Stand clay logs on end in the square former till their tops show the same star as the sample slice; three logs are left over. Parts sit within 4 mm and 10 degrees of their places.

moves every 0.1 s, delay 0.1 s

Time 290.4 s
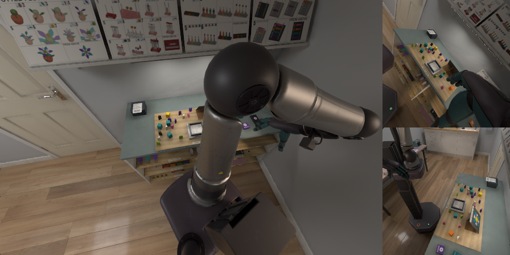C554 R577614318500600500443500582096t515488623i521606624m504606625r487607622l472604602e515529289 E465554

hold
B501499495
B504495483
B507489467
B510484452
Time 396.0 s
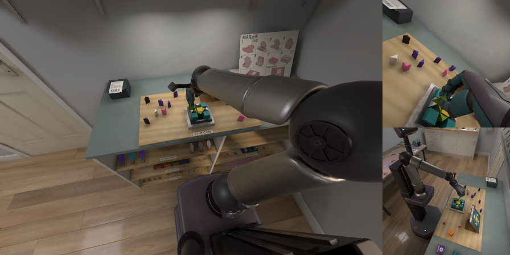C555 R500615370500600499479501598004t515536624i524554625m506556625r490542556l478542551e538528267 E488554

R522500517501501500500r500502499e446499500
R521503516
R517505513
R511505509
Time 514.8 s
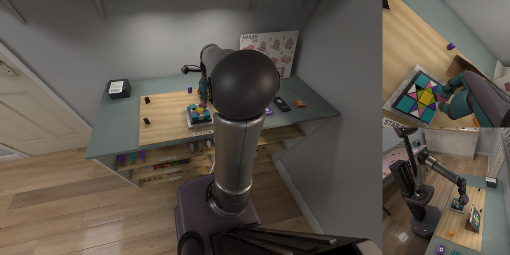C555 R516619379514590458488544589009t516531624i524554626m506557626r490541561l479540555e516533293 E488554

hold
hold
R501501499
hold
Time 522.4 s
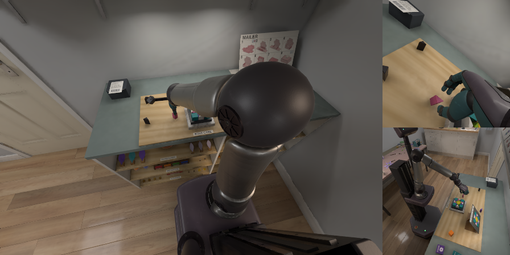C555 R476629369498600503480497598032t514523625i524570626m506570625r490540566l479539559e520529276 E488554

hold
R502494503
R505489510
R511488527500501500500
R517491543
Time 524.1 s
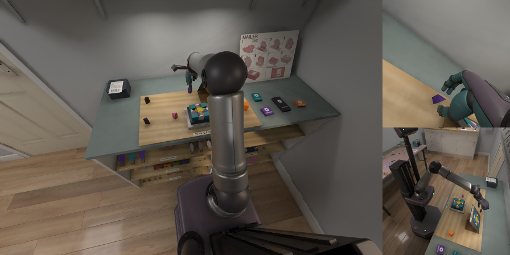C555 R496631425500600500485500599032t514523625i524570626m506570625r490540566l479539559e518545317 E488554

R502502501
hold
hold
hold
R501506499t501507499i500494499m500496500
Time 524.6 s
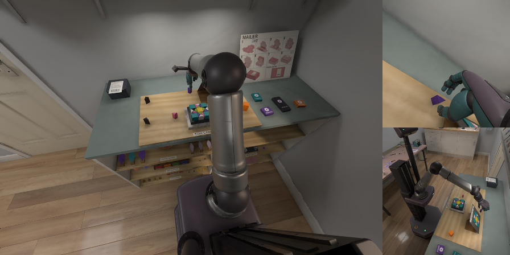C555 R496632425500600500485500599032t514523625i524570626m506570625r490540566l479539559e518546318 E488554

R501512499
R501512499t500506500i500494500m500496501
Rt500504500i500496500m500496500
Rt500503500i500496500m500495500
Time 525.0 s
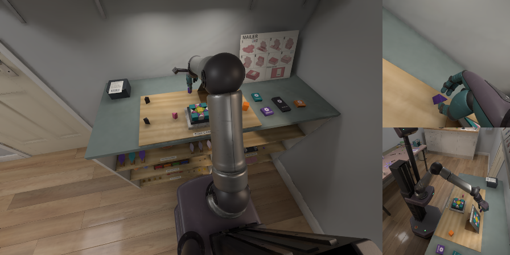C555 R496635425500600500485500599020t515530624i524563625m506566626r490540566l479539559e518547319 E488554

Rt500504500i500495500m500495500
Rt500504500i500496500m500495500
Rt500502500i499495500m500495500
Rt500502499i499499499m500499499
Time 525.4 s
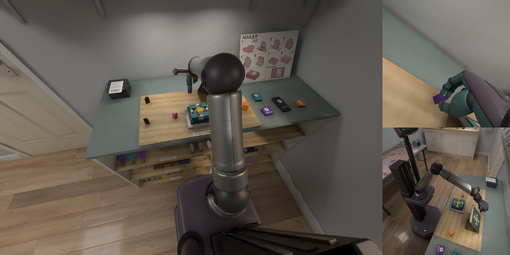C555 R496635425500600500485500599012t515533625i524559626m506560626r490540566l479539559e517547319 E488554

R500498499t500506498i499498499m500499499r500500498l500500499
R500490499r500500497l500500498
R501478497501500500500m500498499l500500497
R502461488503500500500i500497499m500497499r500500497
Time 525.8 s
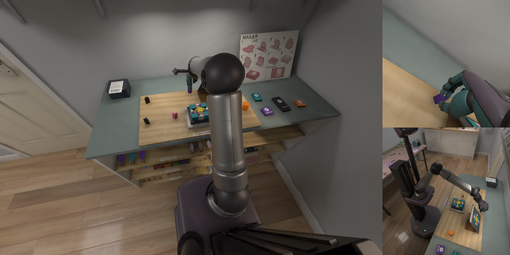C555 R496634425500600500485500599012t515533624i524559625m506560625r491540564l479539558e518546318 E488554

R503451475506499500500
R504453458509499501500r499501498l500501499
R506462444510498502500
R507476433511498502500
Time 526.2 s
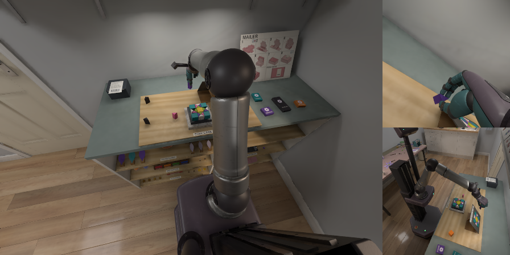C555 R497620417499600507485492599011t515533624i524559625m506560625r490541561l479540556e520536302 E488554

R507486428511498502500
R507494426512498502500
R507498427511498502500
R507500436509498502500
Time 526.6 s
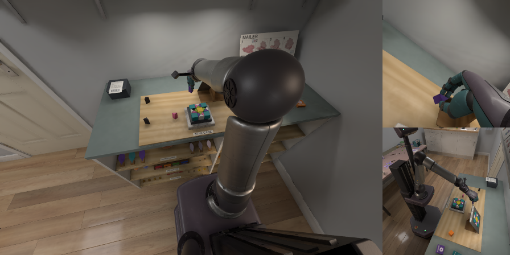C555 R499615394496598521483479596011t515533624i524559625m506560625r490541561l478540555e526529278 E488554

R506501446507499502500
R504502454505499501500
R503503459504499501500
R502504464504500500500
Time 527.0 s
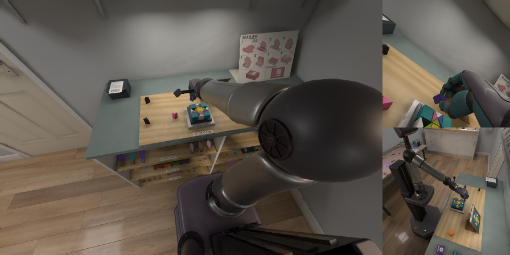C555 R501615377494595529482470594011t515533624i524559625m506560625r490541561l478540555e532528262 E488554

R502506472
R501506483501500500500e495502484
Re499501494
hold
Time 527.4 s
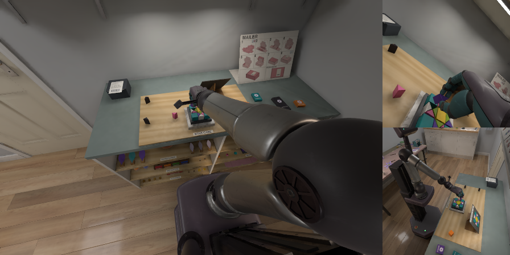C555 R502616369494595532482467593011t515533624i524559625m506560625r490541561l478540555e531529255 E488554

hold
hold
R502502500499504501500
R503505501498508503500e486500501
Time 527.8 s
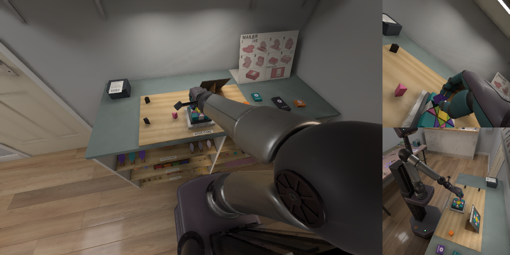C555 R501616368494595532482468593011t515533624i524559625m506560625r490541561l478540555e531529255 E488554

R503506501498508503500e482500502
R502507501e483500502
R501505498t502505499e489501500
R502503496e495501497
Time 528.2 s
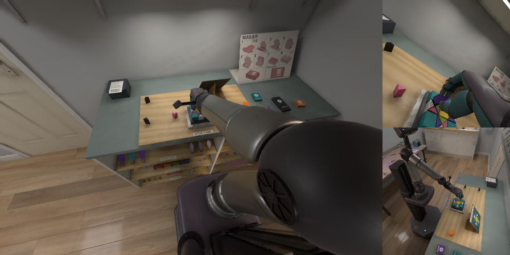C555 R502618369494595530489469595011t515533624i524559625m506560625r490541561l478540555e525529255 E488554

R502501495e498501496
Re500500497
hold
hold
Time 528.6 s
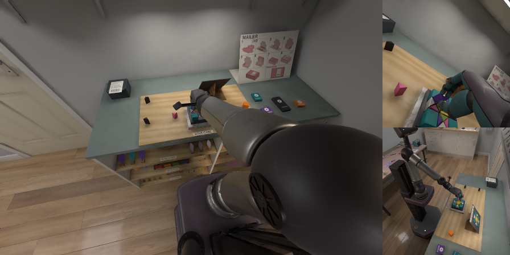C555 R502619368493595530490469595011t516533625i524559625m506559625r490541561l478540555e525529254 E488554

hold
hold
hold
Rt500506499
hold
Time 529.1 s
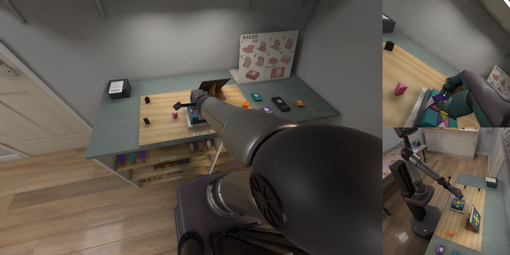C555 R502619367493595530490469595011t516533625i524559625m506559625r490541561l478540555e525529254 E488554

hold
hold
Re494501499
Re493501499
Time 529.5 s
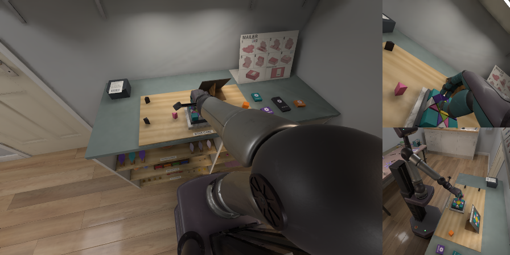C555 R502619367493595530490469595011t516533625i524559625m506560625r490541561l478540555e525529254 E488554

Re493501499
R500500502497500499500e502499505
R500502506491500498500e512498515
R499505508487500498500e516497523
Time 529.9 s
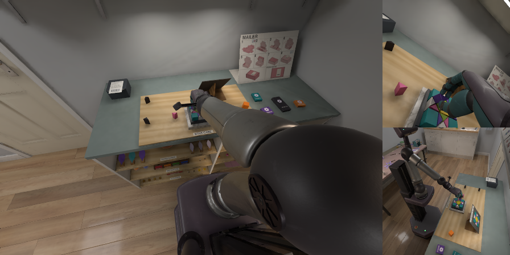C555 R503619368494595530490470595011t516533625i524559625m506560625r490541561l478540555e526529255 E488554

R497506505488499499500e514498521
R498504502492499499500
hold
hold
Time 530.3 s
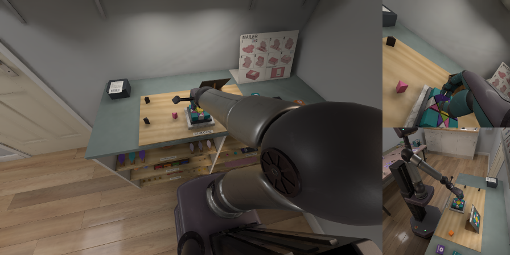C555 R502620369496598519489481598011t515533625i524558625m506559625r490541561l478540555e529528260 E488554

hold
R500502501499500500500
R500506504494500499500
R499512508488500498500
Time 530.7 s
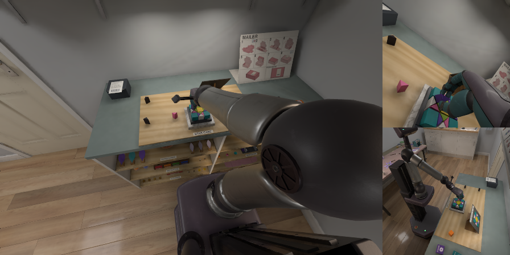C555 R502620370496599516489483598011t515533625i524558625m506559625r490541561l478540555e529528262 E488554

R500516509486500498500t500506498i500499500m500499500
R500516508488500498500i500499500m500499500
R500512505492500499500m500499500
R500508502495500499500i499499500
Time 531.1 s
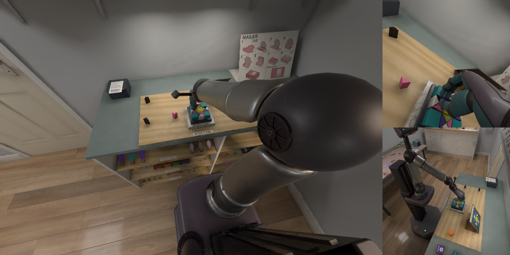C555 R502625371499600502489497599006t516536624i524556625m506559625r490541561l478540555e531528271 E488554

hold
hold
hold
hold
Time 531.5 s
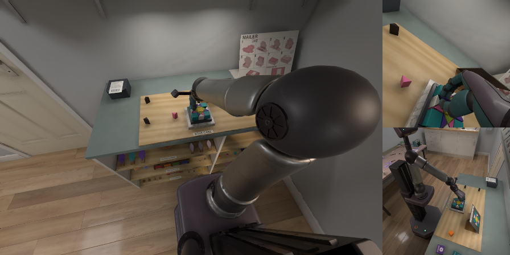C555 R501626372499600500489500599006t516536624i523556625m506559625r490541561l478540555e531528273 E488554

hold
R502499499
R502498499
R502497500
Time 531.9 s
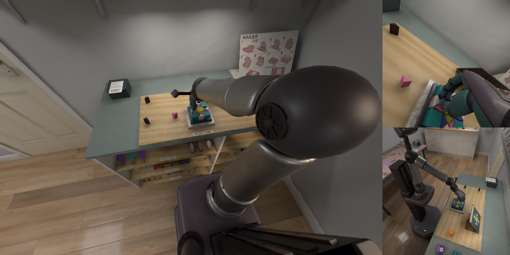C555 R502626372499600500489500599006t516536624i523556625m506559625r490541561l478540555e531528273 E488554

R501495500
R501493500
R501491499t499502500m500498499
R501490499
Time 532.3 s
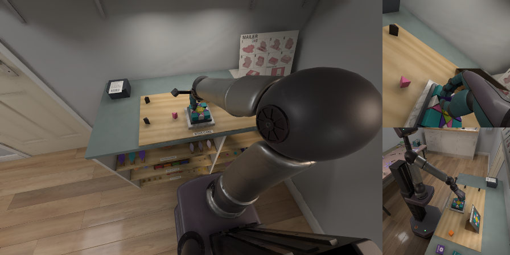C555 R502624372499600500489500599005t515537623i523556625m506558625r490541561l478540555e531528271 E488554

R500491499
Ri500499500m500498500
R501496500
Rt500502500
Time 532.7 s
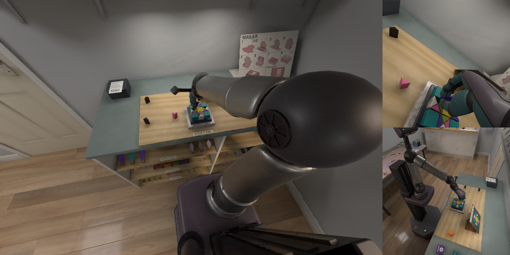C555 R501622372499600500489500599005t515537624i523556625m507558625r490541561l478540555e531528270 E488554

Rt500503499i500499500m500498499
Ri500498500
hold
R498499499m499498499
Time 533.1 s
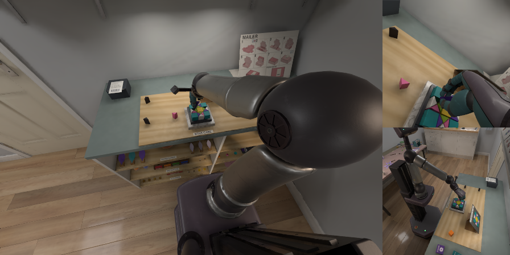C555 R502622372499600500489500599003t515538624i523555625m507557625r490541561l478540555e531528270 E488554

R493496500500501499500
R484495501500503498500
R474494502499505497500
R464496504499507495500
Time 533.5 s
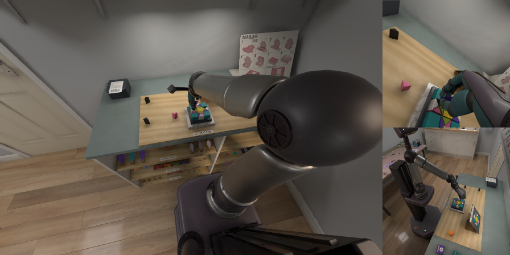C555 R497621372501600500492500600003t515538624i523554625m506557625r490541561l478540555e531528272 E488554

R456497505498510493500
R452498506498512492500t499502500
R450499506498514491500
R449500506498515491500
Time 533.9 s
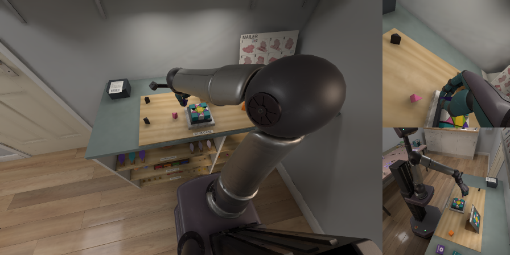C555 R483620374509599496504503600003t515538624i523554625m506557625r490541561l478540555e528530284 E488554

R448502506497515490500t500503499m500498499
R449507506496515490500
R452514505495515490500
R457522504495515491500m500497499
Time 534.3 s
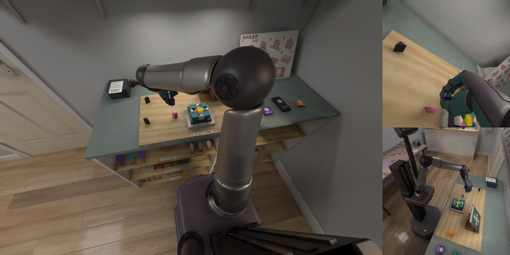C555 R466622376519598490522506597002t515538624i523554625m506557625r490541561l478540555e517536301 E488554

R463529504495514492500
R470533503495512493500
R477536503496510494500
R485534502497508495500e473529525
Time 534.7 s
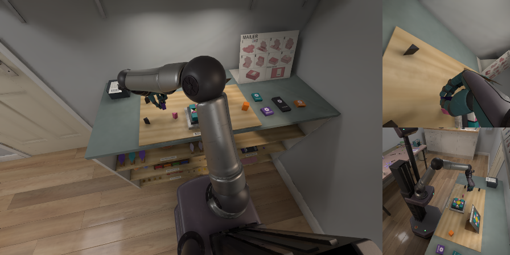C555 R455632377526595481536509593002t515538624i523554625m506557625r490541561l478540555e503547313 E488554

R492529501498505497500
R497520500499503498500
R500511499
hold
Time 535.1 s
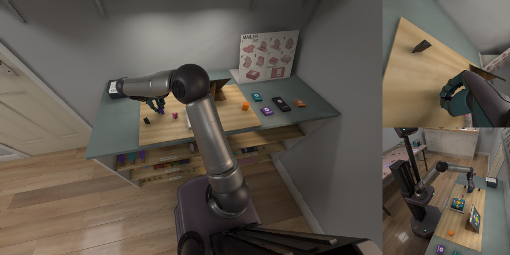C555 R453640377528593478541509591002t515538624i523554625m506557625r490541561l478540555e498553318 E488554

hold
hold
hold
R501502499501500501500
R501505499502500502500
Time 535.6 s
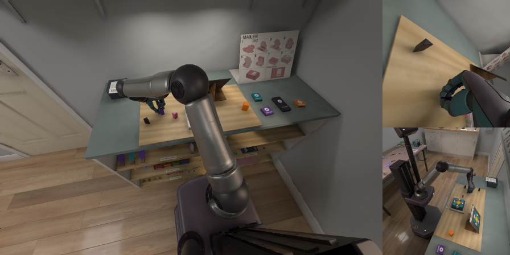C555 R453641377528593478541509591002t515538624i523554625m506557625r490541561l478540555e498553318 E488554

R501506499503500502500
R501505499503500501500
R501503499503500501500
R501502500
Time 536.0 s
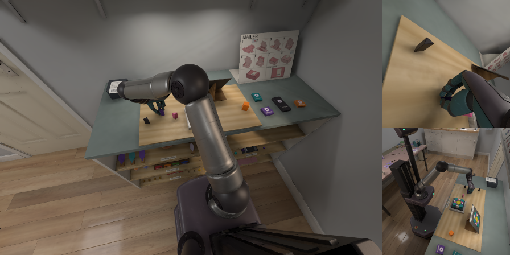C555 R453643377526595481541507591002t515538624i523554625m506556625r490541561l478540555e498552318 E488554

hold
hold
hold
hold
Rt500501500m500499500
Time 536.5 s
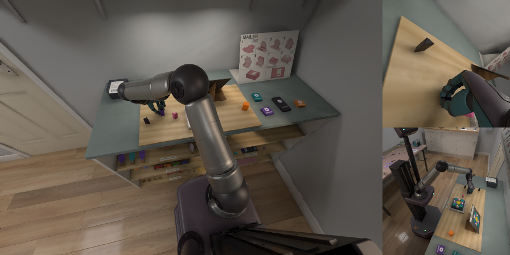C555 R453643377526595482541506591001t515539624i523554625m506556625r490541561l478540555e498552317 E488554

Rt500499500m500500501
Rt500498500i500502500m500502500
Rt500496500i500505500m500505500
Rt500489500i501512500m500511499r500500501l500500501
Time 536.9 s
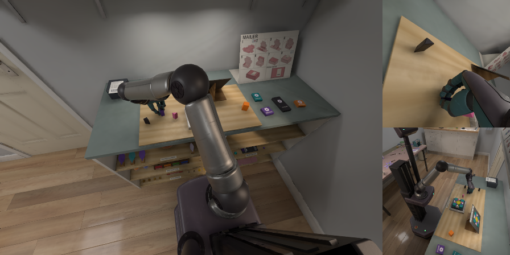C555 R453643377526595482541506591004t515537624i523554625m506557625r490541561l478540555e498552317 E488554

Rt500487500i501516500m500513500r500500502l500500502
Rt500489500i501519500r500499503
Ri500516501r500499503l500500502
Ri500512501r500500502
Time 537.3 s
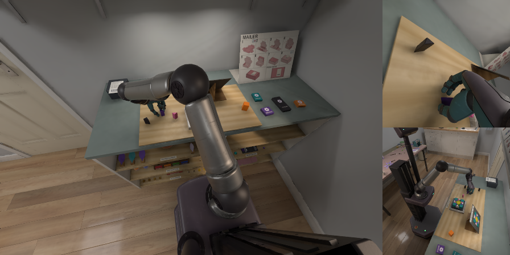C555 R453643377526595482541506591032t515524624i524570624m506570625r490540563l478540557e498552317 E488554

Ri500509501r500500502
Ri500507501
R501500500i501505501l501499501
R500499500i501504501
R498498500i501502501
R496492501i501501501
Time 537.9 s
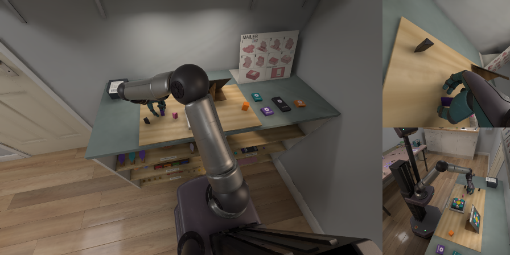C555 R452643377526595482541506591037t515522624i523576625m506571625r490540566l479539559e498552318 E488554

R495484501i501499501
R496475501502500503500i500496500
R498469500504500508500i500495499
R503467498506501513500
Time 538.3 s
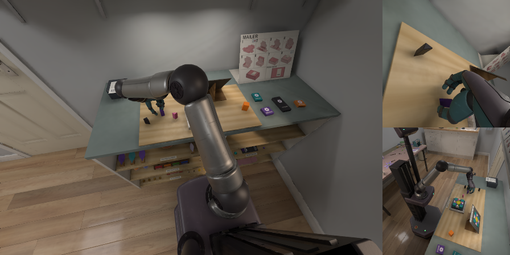C555 R451638378524595482541506591036t515522624i524575626m506571625r490540566l479539559e499550315 E488554

R506469497507501516500i500498500
R507475497507501515500
hold
hold
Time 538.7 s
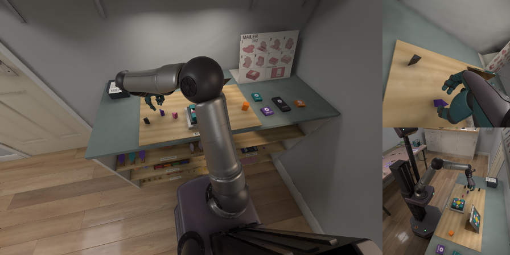C555 R451629377508599490541506591034t515522624i524572626m506571625r490540566l479539559e507543309 E488554

hold
R502499499
hold
R502498499
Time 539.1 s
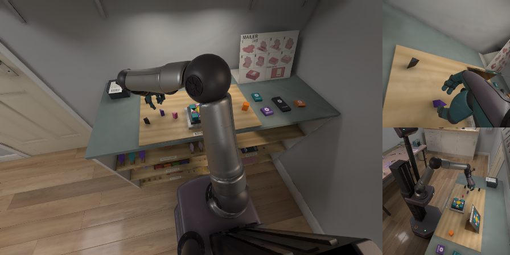C555 R451628377506599491541506591034t515522624i524572626m506571625r490540566l479539559e508542308 E488554

R501494499e502496503
R501486499e502488503
R501477500e501479502
R501469499e500473500
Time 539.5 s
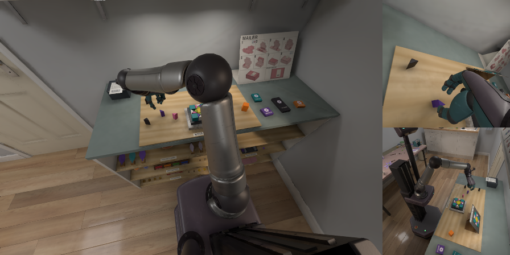C555 R452627377506599491541506591034t515522624i524572626m506571625r490540566l479539559e508542309 E488554

R501465499e500471499
R501467499e500471499
R501471499e500472500
R501478499e499474502
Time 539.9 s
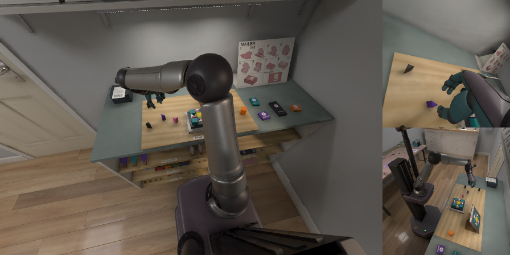C555 R451626377506599491541506591034t515522624i524572626m506571625r490540566l479539559e508542308 E488554

R501487499e499483502
hold
hold
hold
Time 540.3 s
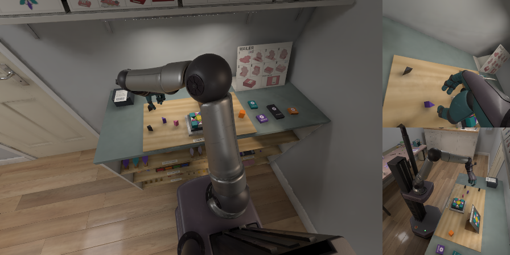C555 R451628377506599491541506591034t515522624i524572626m506571625r490540566l479539559e508542309 E488554

hold
R501498499500499500500
R501499499499498499500
R502501498497496498500
R503503497495495497500
R503504496493493496500
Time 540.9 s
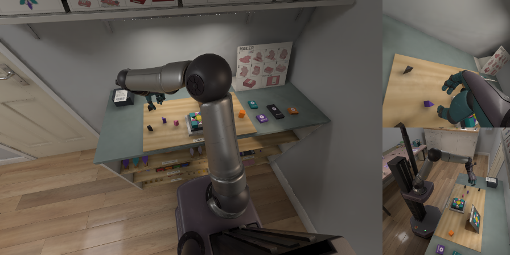C555 R452628377509599488538508592034t515522624i524572626m506571625r490540566l479539559e508543309 E488554

R503505495491490496500
R504506494489487495500
R504507493488485494500
R505508492486483493500e500505508
